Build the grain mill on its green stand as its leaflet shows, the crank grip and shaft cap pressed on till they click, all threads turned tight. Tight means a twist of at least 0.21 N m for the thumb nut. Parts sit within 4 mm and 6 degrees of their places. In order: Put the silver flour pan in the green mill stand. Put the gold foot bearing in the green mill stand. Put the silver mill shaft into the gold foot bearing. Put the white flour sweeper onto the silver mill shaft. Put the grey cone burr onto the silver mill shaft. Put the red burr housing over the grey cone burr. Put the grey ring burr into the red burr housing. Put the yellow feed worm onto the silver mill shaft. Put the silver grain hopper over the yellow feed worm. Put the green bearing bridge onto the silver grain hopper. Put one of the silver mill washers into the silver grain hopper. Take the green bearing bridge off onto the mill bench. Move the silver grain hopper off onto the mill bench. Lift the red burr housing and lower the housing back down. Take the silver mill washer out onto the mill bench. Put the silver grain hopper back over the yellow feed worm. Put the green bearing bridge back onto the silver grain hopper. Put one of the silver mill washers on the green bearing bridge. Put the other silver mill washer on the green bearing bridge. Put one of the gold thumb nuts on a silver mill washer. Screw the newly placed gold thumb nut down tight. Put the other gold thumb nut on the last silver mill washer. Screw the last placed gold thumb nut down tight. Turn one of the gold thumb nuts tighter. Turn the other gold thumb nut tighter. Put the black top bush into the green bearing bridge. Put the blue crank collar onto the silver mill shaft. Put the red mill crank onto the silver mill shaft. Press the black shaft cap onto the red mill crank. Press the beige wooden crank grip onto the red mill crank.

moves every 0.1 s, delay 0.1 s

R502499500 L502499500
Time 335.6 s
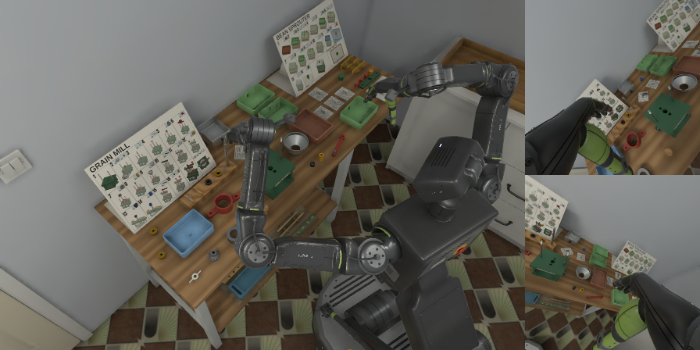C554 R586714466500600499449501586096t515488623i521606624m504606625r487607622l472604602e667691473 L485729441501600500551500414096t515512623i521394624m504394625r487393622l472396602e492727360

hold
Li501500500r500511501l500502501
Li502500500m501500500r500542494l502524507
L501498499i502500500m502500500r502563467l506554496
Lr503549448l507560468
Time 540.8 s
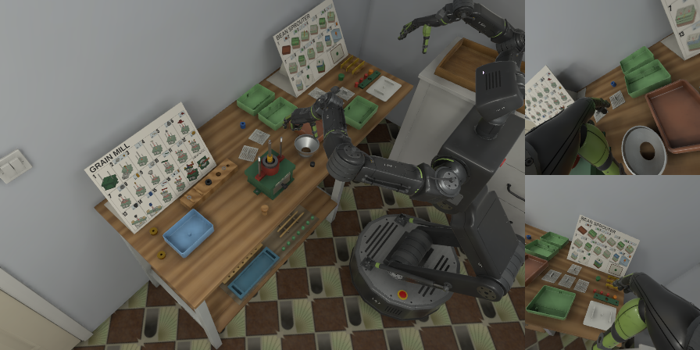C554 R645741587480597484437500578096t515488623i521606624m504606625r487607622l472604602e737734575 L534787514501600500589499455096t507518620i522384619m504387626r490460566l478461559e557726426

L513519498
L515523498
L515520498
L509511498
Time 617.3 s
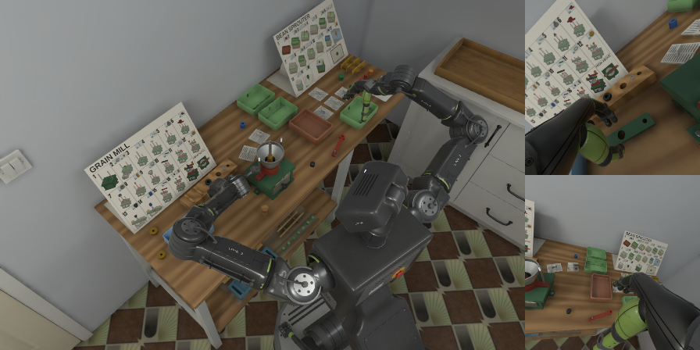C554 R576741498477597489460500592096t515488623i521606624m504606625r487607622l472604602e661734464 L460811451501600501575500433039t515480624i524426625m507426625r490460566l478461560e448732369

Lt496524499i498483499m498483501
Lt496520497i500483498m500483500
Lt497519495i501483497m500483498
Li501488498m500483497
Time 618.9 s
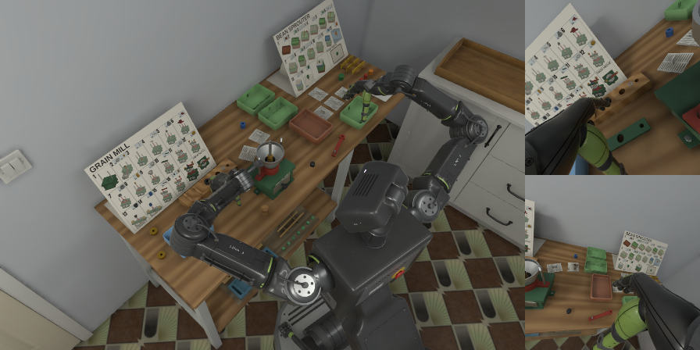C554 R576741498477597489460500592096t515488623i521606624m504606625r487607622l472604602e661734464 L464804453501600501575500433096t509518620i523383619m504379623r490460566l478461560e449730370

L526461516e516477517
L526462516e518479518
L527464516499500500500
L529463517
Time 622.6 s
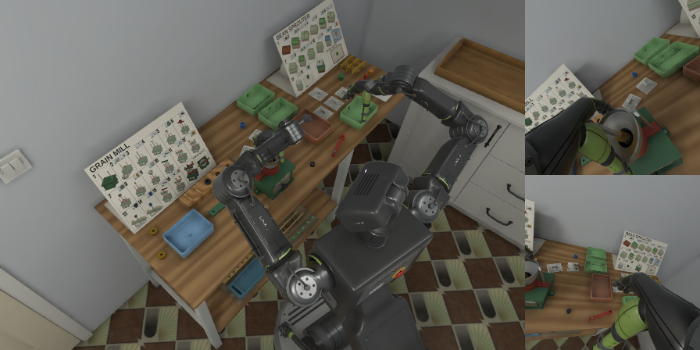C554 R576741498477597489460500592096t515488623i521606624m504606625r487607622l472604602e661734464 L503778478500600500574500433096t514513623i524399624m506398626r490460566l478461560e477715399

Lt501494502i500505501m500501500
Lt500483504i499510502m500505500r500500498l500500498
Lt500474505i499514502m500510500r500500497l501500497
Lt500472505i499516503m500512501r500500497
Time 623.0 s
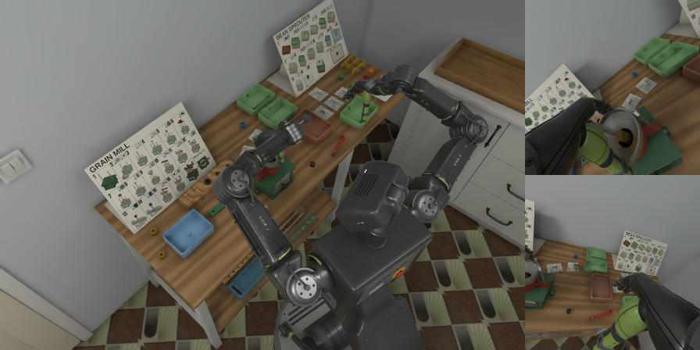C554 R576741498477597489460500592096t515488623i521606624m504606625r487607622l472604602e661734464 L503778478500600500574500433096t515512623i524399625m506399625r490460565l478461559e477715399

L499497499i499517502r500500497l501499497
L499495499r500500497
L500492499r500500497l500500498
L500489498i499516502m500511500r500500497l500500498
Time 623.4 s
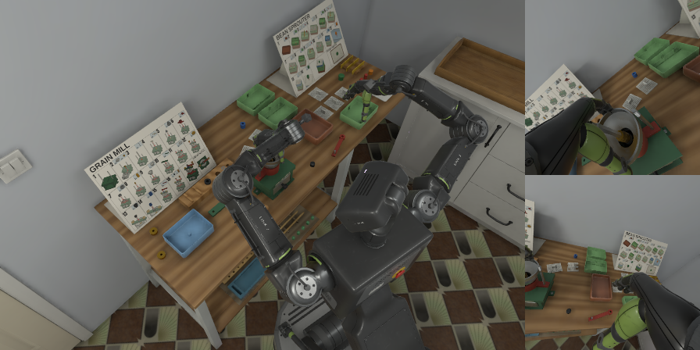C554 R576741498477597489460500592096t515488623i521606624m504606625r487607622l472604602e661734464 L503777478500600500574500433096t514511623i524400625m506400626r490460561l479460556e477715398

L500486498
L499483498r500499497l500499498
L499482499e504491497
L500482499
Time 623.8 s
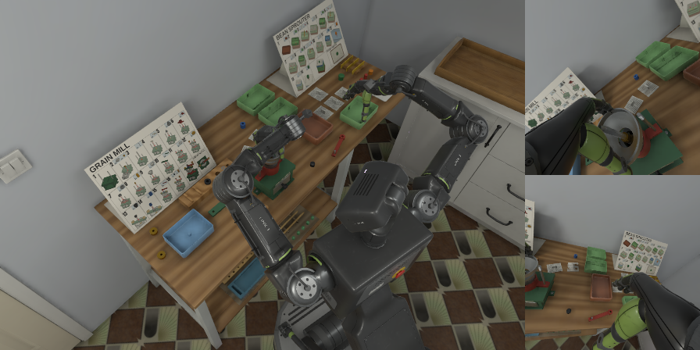C554 R576741498477597489460500592096t515488623i521606624m504606625r487607622l472604602e661734464 L503771478500600500574500433096t514511623i524400625m506400626r490459558l478459553e477713397

L500484498r500499499l500499498
L500488498
L499492499
Lt502473504r499498499
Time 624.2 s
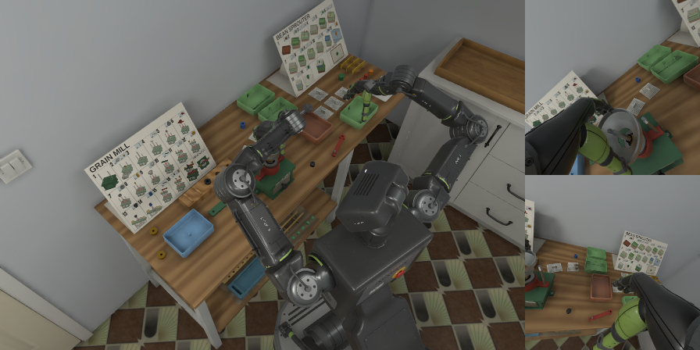C554 R576741498477597489460500592096t515488623i521606624m504606625r487607622l472604602e661734464 L503765478500600500574500433096t514511623i524400625m506400626r490458556l478458551e478710396

L500499498
hold
L500497498
L500490499
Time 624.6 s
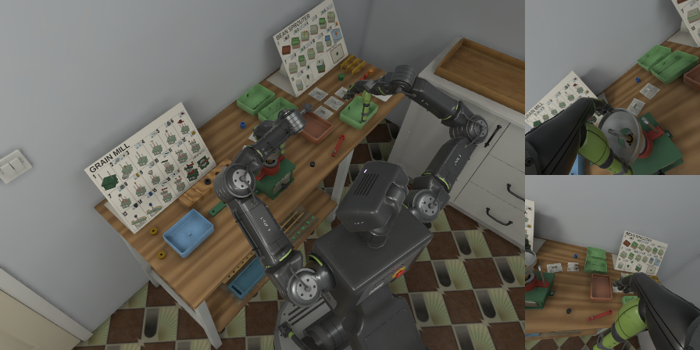C554 R576741498477597489460500592096t515488623i521606624m504606625r487607622l472604602e661734464 L503765478500600500574500433096t515511623i524400625m506400626r490457556l478458551e479710396

L500483499
L500476498
L500470498
L499467497
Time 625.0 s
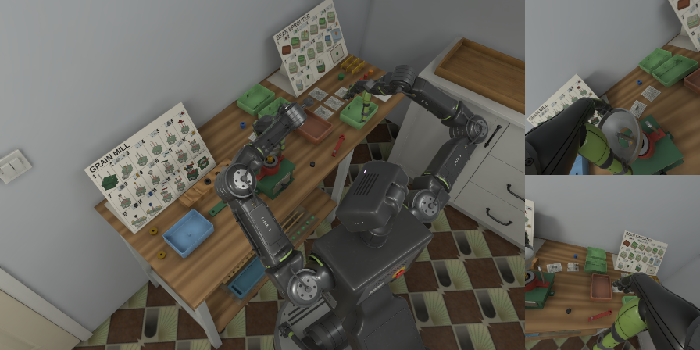C554 R576741498477597489460500592096t515488623i521606624m504606625r487607622l472604602e661734464 L503757478500600500574500433096t515511623i524400625m506400626r490457556l478458551e479708395

L498469496e507488495
L494471491
L490476485
L483480478t500474504
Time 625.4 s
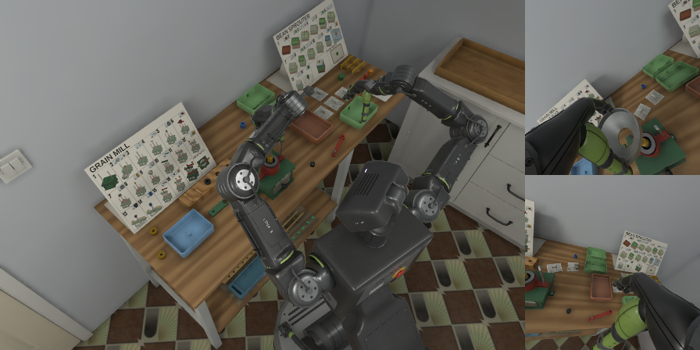C554 R576741498477597489460500592096t515488623i521606624m504606625r487607622l472604602e661734464 L502746477500600500574500433096t515511623i524400625m506400626r490457556l478458551e481703392

L479485473
L477490470
L477494469499500500500e480497472
L477496469e481498471
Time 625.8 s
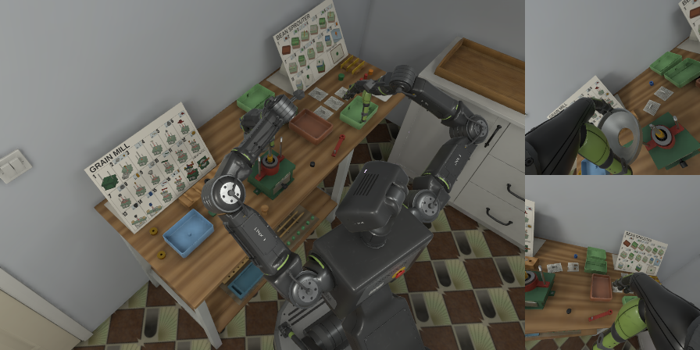C554 R576741498477597489460500592096t515488623i521606624m504606625r487607622l472604602e661734464 L492740465500600500574500433096t514511623i524400625m506400626r490457556l478458551e473701382

L477498469e480502471
L477502470e480506472
L479506473e482507474
L483514478
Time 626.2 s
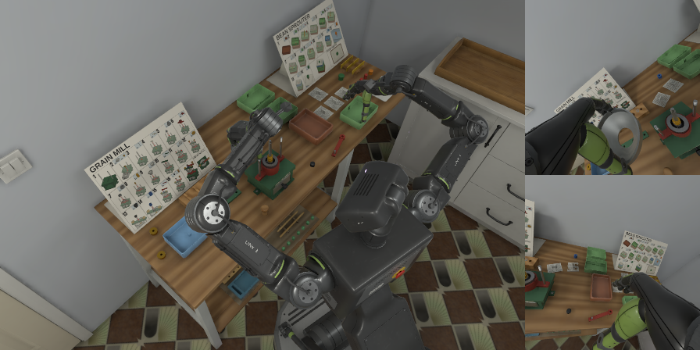C554 R576741498477597489460500592096t515488623i521606624m504606625r487607622l472604602e661734464 L482740452500600500574500433096t514511623i524400625m506400626r490457556l478458551e464702369

L488521483
L492529488
L494534491
L495537493e490513496
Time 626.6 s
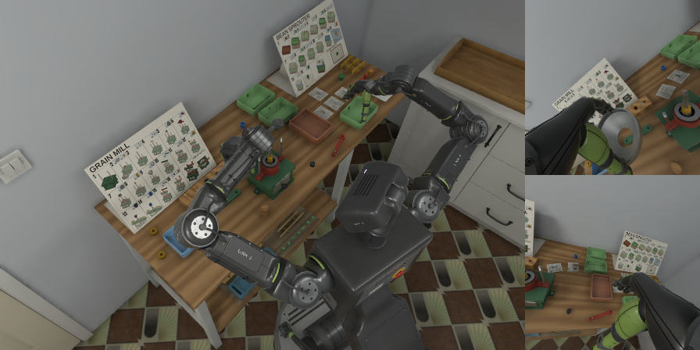C554 R576741498477597489460500592096t515488623i521606624m504606625r487607622l472604602e661734464 L478751446500600499574500433096t514511623i524400625m506400626r490457556l478458551e458706362

L495536493e491513496
L495535492e491514497
L495536492e491515498
L495536493t502475504i498516502e491515499
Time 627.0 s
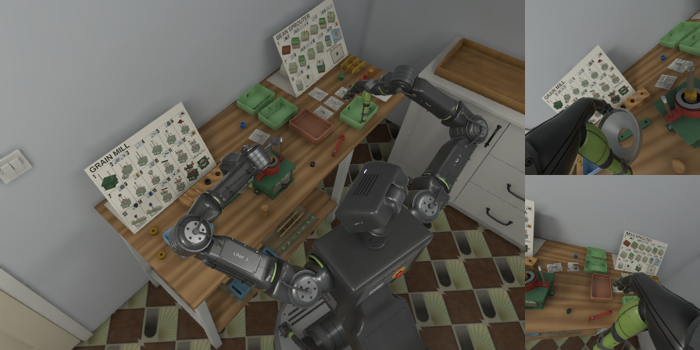C554 R576741498477597489460500592096t515488623i521606624m504606625r487607622l472604602e661734464 L476766443500600499574499433096t514511623i524400625m506400626r490457556l478458551e453713361

L495536493e492516499
L495536492e492517499
L495536492e493517500
L495535493500500500500e494516501
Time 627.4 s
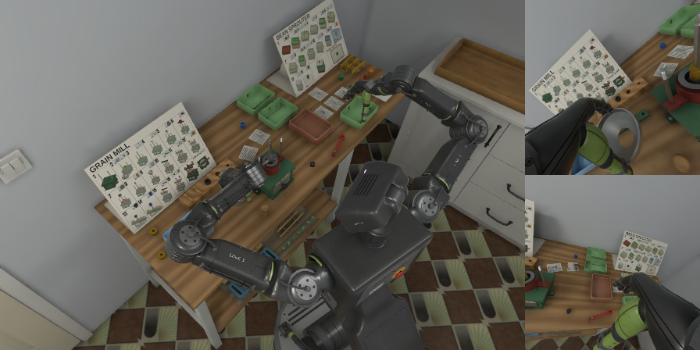C554 R576741498477597489460500592096t515488623i521606624m504606625r487607622l472604602e661734464 L473784440500600499574499433096t515511623i524400625m506400626r490457556l478458551e450720360

L496534493e494517501
L496529494e495515501
L497521495e496510500
L499511497t500475504
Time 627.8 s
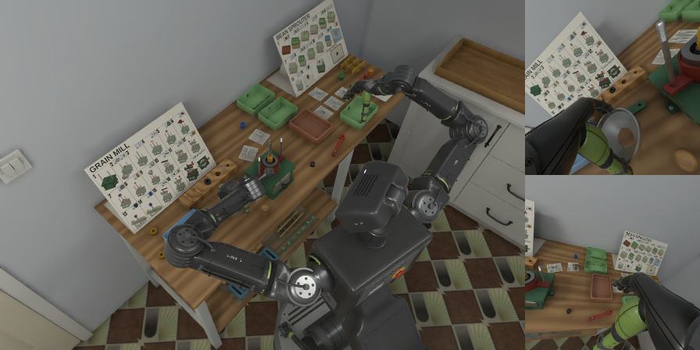C554 R576741498477597489460500592096t515488623i521606624m504606625r487607622l472604602e661734464 L472797438500600499574499433096t515511623i524400625m506400626r490457556l478458551e447727361

L500503498
hold
hold
L499502499
L499507499
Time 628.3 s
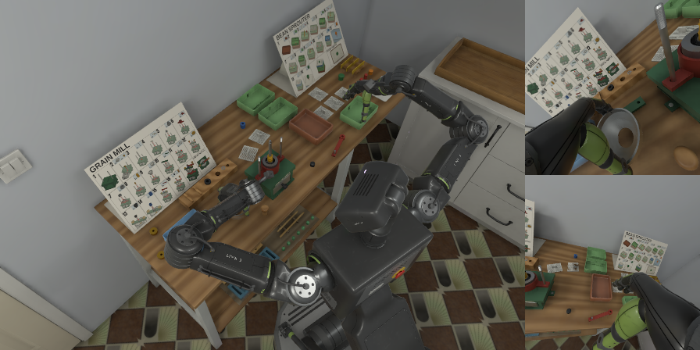C554 R576741498477597489460500592096t515488623i521606624m504606625r487607622l472604602e661734464 L472801437500600499574499433096t515511623i524400625m506400626r490457556l478458551e447728361

L500510499500500501500
L500511499
L500509499
L500506499
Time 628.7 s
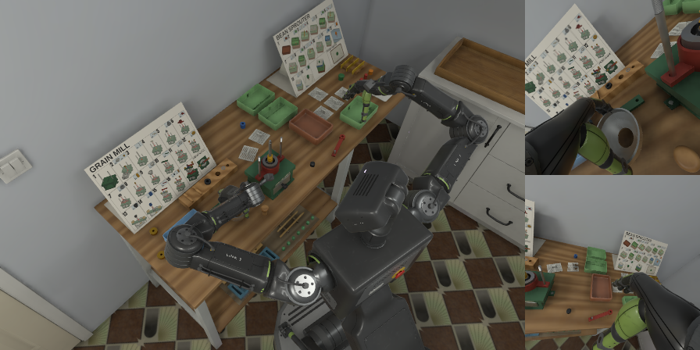C554 R576741498477597489460500592096t515488623i521606624m504606625r487607622l472604602e661734464 L471805437499600499574500433096t515511623i524400625m506400626r490457556l478458551e446731362

L500503499t499475504i499516502
L500502499
L500501499
hold
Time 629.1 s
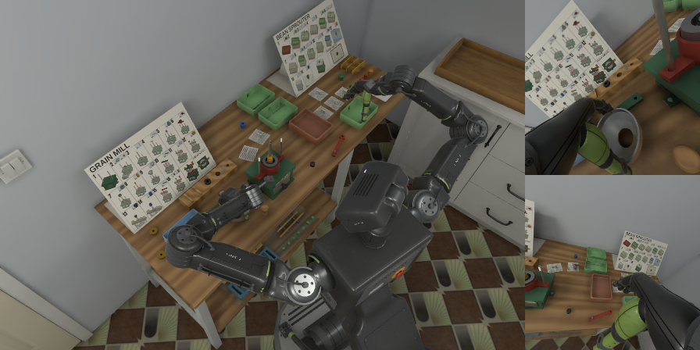C554 R576741498477597489460500592096t515488623i521606624m504606625r487607622l472604602e661734464 L471807437499600499574500433096t514511623i524400625m506400626r490457556l478458551e446732363

hold
hold
Lt498510496i501490497m500489498
Lt497515493
Lt497516492i502490497m501489498
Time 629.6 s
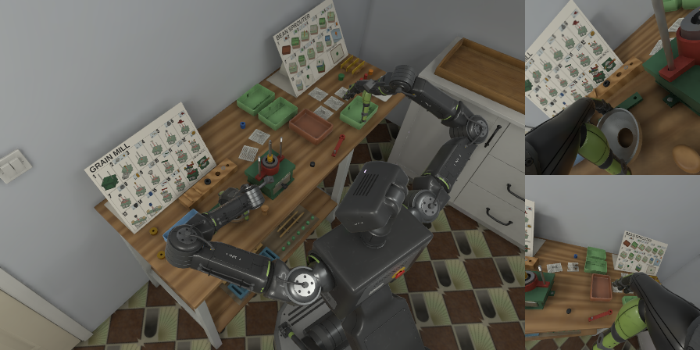C554 R576741498477597489460500592096t515488623i521606624m504606625r487607622l472604602e661734464 L471808437499600499574500433096t512514622i524396624m506395625r490457556l478458551e446732363

Lt499508497i500493498m500492499
Lt501496502i498498500m499496500
Lt501492504i497499500m498497500
Lt501495502i498498499m498498500
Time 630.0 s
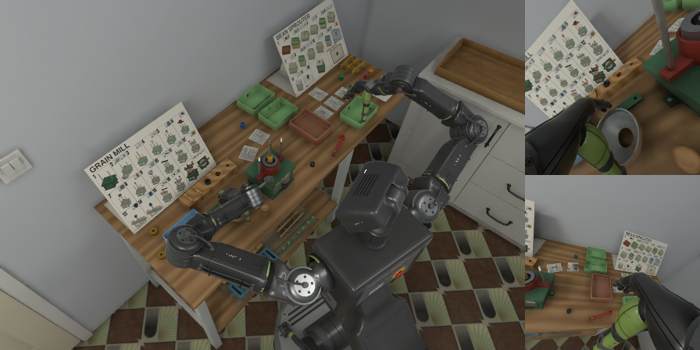C554 R576741498477597489460500592096t515488623i521606624m504606625r487607622l472604602e661734464 L471808437499600499574500433096t511522619i524387621m506385624r490457556l478458551e446732363

Li499498499
hold
Lt500499501
hold
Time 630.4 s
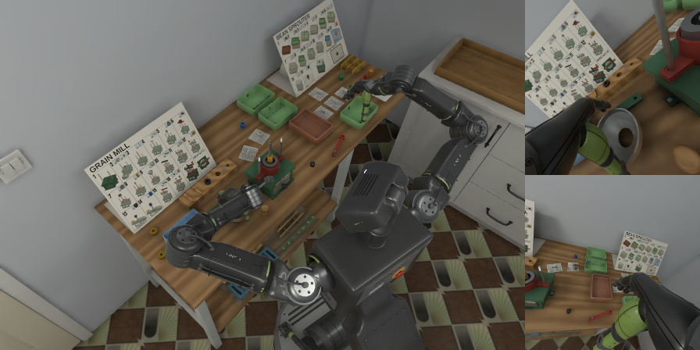C554 R576741498477597489460500592096t515488623i521606624m504606625r487607622l472604602e661734464 L471808437499600499574500433096t512518620i523386621m504383624r490457556l478458551e446732363

hold
Rm500499500
Ri498500500m500485500r500492501l500499501
Ri496500500m500453485r500462496l502480507
